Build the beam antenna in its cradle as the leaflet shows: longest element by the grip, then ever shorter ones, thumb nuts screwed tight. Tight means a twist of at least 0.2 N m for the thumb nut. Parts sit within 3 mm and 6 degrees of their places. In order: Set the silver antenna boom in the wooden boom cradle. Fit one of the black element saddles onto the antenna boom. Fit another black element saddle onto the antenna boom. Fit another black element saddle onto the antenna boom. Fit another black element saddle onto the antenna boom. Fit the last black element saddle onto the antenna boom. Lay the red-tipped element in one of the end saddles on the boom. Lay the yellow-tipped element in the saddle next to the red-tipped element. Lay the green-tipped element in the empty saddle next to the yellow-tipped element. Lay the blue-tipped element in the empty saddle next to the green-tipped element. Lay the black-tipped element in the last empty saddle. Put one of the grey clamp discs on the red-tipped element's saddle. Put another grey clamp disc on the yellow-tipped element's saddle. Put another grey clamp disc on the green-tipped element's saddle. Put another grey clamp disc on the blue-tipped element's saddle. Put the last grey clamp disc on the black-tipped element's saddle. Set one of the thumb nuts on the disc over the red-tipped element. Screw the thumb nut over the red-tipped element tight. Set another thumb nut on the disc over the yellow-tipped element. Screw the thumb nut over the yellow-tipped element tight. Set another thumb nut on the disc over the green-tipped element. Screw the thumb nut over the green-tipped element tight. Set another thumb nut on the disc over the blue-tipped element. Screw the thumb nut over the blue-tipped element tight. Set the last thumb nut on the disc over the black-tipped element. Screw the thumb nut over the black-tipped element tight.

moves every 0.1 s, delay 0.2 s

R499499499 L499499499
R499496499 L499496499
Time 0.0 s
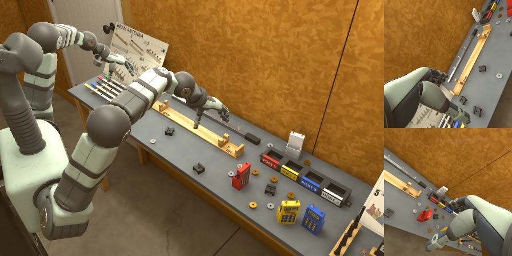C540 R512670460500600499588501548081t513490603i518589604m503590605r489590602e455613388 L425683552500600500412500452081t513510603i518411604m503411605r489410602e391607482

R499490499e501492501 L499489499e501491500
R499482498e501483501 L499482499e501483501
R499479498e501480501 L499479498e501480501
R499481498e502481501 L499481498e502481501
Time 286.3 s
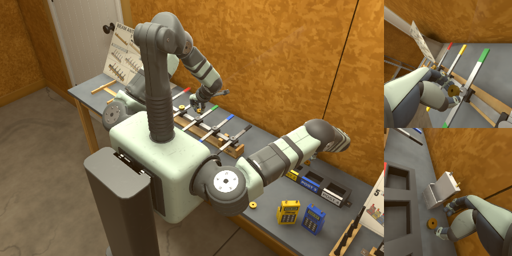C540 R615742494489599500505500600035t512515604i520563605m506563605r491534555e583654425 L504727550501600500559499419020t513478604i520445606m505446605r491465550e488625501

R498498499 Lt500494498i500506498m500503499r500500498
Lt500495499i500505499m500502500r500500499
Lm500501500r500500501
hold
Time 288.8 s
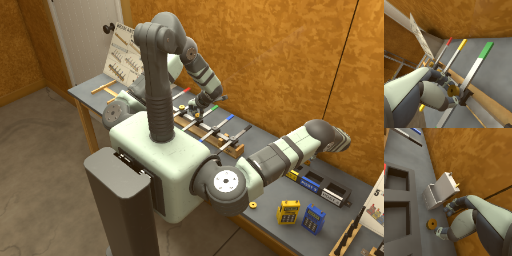C540 R615742494489599501505500600035t512515604i520563605m506563605r491534555e583655425 L503733550500600502547501412020t513478604i520445606m505447605r491465550e488626502

L499501500500550499500t500493499i499506499m500502500
L500500500500547500500m500503499r500499499
L500500500500545500500
L500501499499544500500t499495499i500505499m500502500
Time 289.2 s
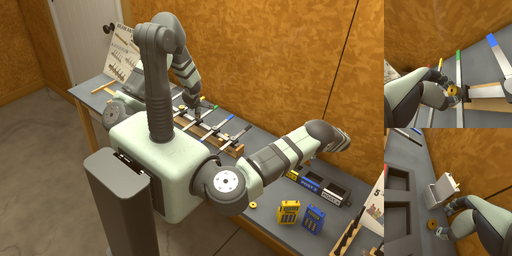C540 R615742494489599501505500600035t512515604i520563605m506563605r491534555e583655425 L503733551501600501471502404020t514478604i520445606m505447605r491465550e473621510

L500501499499545500500t499496499i500504499m500501500
L501500499500548499500t499497499m500501500r500501501
L501501499500552499500t500498500i499503499m500500499r500501502
L501501499500556499500
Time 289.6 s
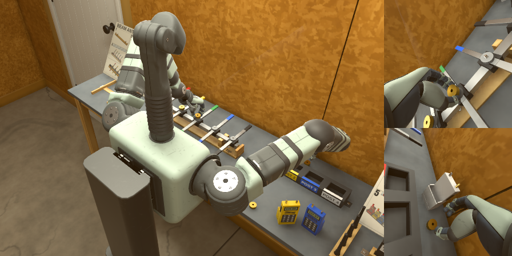C540 R614742494489599500505500600035t512515604i520563605m506563605r491534555e583655425 L503733551502600500412502452020t513479604i520445606m505447605r491465549e456624519

L501500499500557500500r500500502
L501499498500557500500t500495499
L500499497500557499500m500501500
L500500497500557499500t499495499
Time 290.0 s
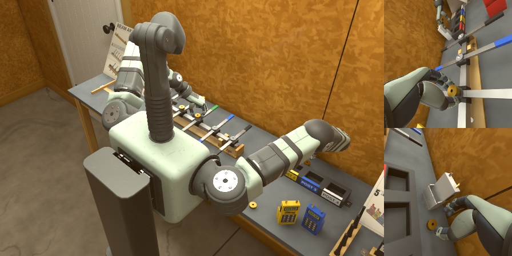C540 R615742495489599500505500600035t512515604i520563605m506563605r491534555e583655425 L504734551501600499407502536021t514479605i520445606m505447604r491465551e457635526

L500500497500557500500
L500499497500556501500
L499499498500556500500e517543503
L499500498500556500500i500504499
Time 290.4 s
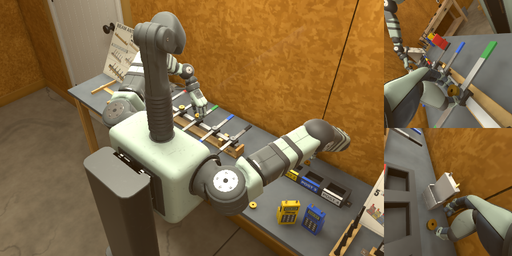C540 R615742495489599500505500600035t512515604i520563605m506563605r491534555e583654425 L504734550501600498458502591020t513479605i520445606m505447605r491465552e464653530

L499499497501556500500
L499499497501550500500t500498500i500503500m500501500
L499500498500533501500t500499500i500501500e520508492
L499499498500515501500t500501500i500499500m500499500
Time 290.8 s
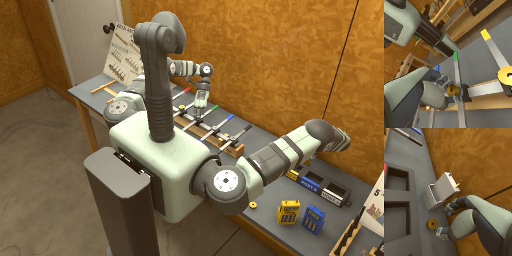C540 R615742494489599501505500600035t512515604i520563605m506563605r491534555e583654425 L504734550500600499548501587020t513478605i520444606m505446605r491465552e474663527

L498499499500505500500t500501500
L498500499t500501500i499499500m500498500
Lt500502500i499499500
Lt500504500i500496500m500496500
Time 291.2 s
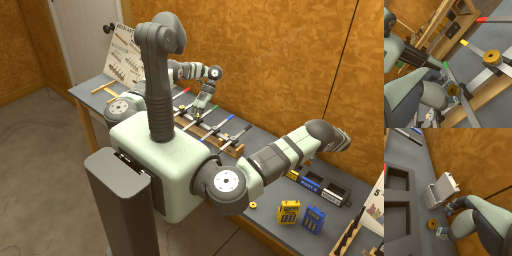C540 R615742494489599500505500600035t512515604i520563605m506563605r491534555e583654425 L504734550499600499560502580023t513479605i520442606m505445605r491465552e477663526

L499499498t500507500i500493499m500491500r500500502
Lt500505500i500495499r500501503
L498498497m500495500
Lm500499500r500501502
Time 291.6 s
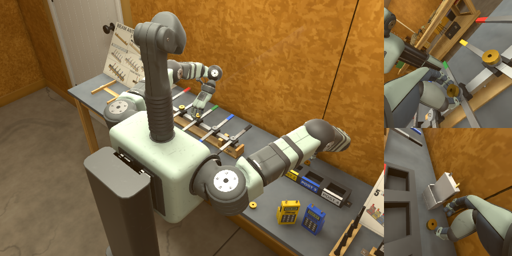C540 R615742495489599500505500600035t512515604i520563605m506563605r491534555e583654425 L504734550499600499560502580033t513484605i520438606m505439605r491465553e477663526

L499499497
hold
hold
L498499499501477499500
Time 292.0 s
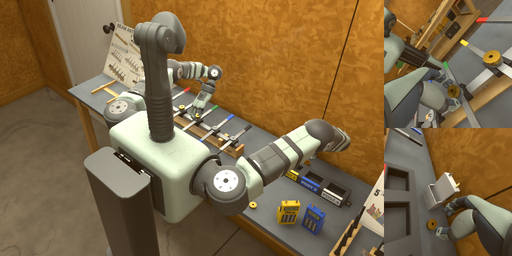C540 R615742494489599500505500600035t512515604i520563605m506563605r491534555e583654425 L504734550499600499560502580037t513485605i520436605m505436605r491466555e477663526

L498499500502454499500
L497499500501446500500
L497499499500446500500
L499499498501445500500
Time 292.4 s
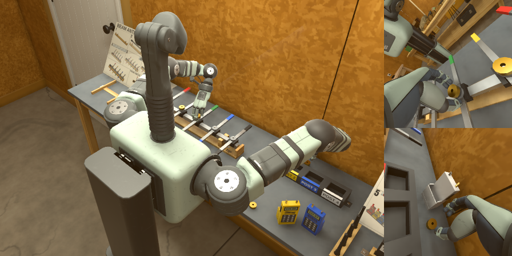C540 R615742494489599500505500600035t512515604i520563605m506563605r491534555e583654425 L504734550500600500519500598037t513485605i520436605m505436605r491466555e469657529

L500499498501446500500e483464497
L500498498500446499500
L499499498500446499500
L499499499501446500500
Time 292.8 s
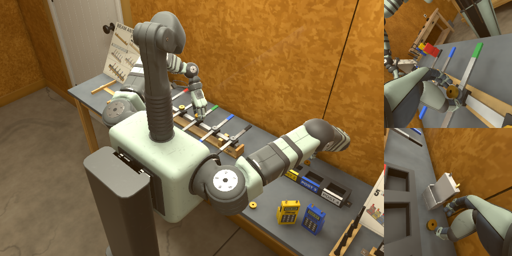C540 R615742495489599500505500600035t512515604i520563605m506563605r491534555e583654425 L504734550499600500440500580037t513485605i520436605m505436605r491466555e460641528

L499499500501446500500
L500499499501447500500
L500499499501447500500
L499499499501446500500
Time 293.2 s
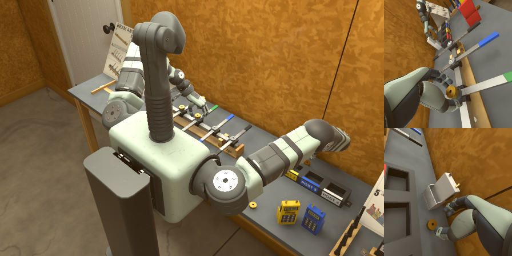C540 R614742495489599500505500600035t512515604i520563605m506563605r491534555e583654425 L503734550500600500400500498037t513485605i520436605m505436605r491466555e455628523

L499499499501447500500
L500499499501451500500
L501499499501455500500
L501499499500456500500
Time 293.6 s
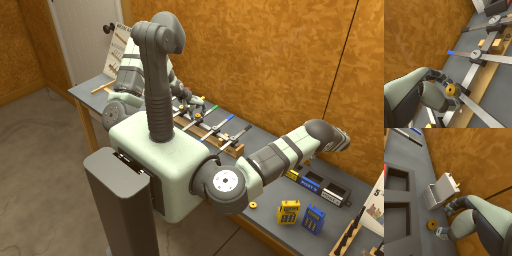C540 R614742495489599500505500600035t512515604i520563605m506563605r491534555e583655425 L503734550500600500426499433037t513485605i520436605m505436605r491466555e463621515

L500499499500455500500
L500499500501454500500
L500500500501450501500
L500500499500446501500
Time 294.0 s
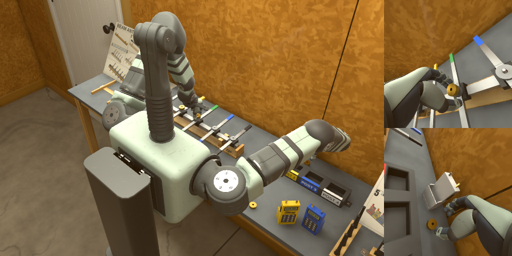C540 R615742494489599500505500600035t512515604i520563605m506563605r491534555e583655425 L503733550500600500494500400037t513485605i520436605m505436605r491466555e481622505

L501501498500445500500
L501501499500445500500
L500500499500445500500
L499500499500445500500
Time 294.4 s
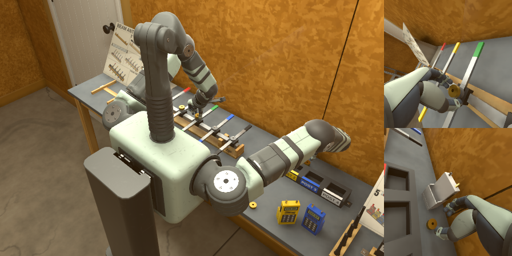C540 R615742494489599501505500600035t512515604i520563605m506563605r491534555e583654425 L503733550500600500569500428037t513485605i520436605m505436605r491466555e491631503

L499501499500446500500
L499500499500446500500t500497500i500502500m500502500
L499500499500446500500t500494500i500505500m500505500
L499500498500451500500
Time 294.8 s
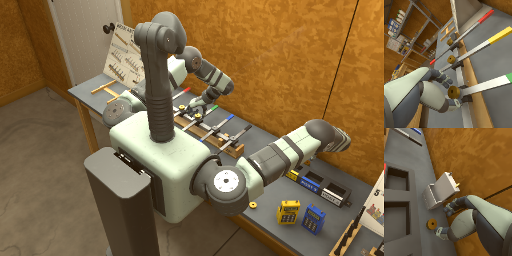C540 R615742494489599501505500600035t512515604i520563605m506563605r491534555e583654425 L503733550500600501600500504036t513485605i520436605m505437605r491466555e496647507

L500500498500472500500t500494500i500505500m500505500
L499499498t500495500i500505500m500505500
Li500505500m500505500
Lt500495499i500501500m500501500
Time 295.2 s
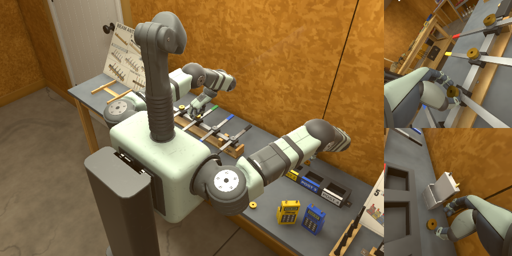C540 R615742495489599500505500600035t512515604i520563605m506563605r491534555e583654425 L504734550499600501587500549025t513479605i520442605m505442605r491466555e498658509

Lt501487496i500503499m500503498r500499498
Lt501481494i499506498m500505497r500500497
L497500499t501485495i499506498
L496500500t501484495i499509497m500508497r500500498
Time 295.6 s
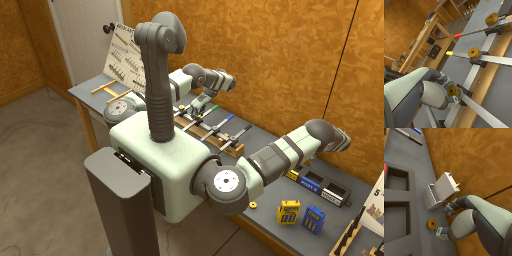C540 R615742494489599501505500600035t512515604i520563605m506563605r491534555e583654425 L504733550499600500587500548021t513477604i520444605m505444605r491466554e498658509

Lt502483495i499510497m500509497r500500498
Lt503481494r500500498
Lr500500498
Lt503481494i499508498r500499498
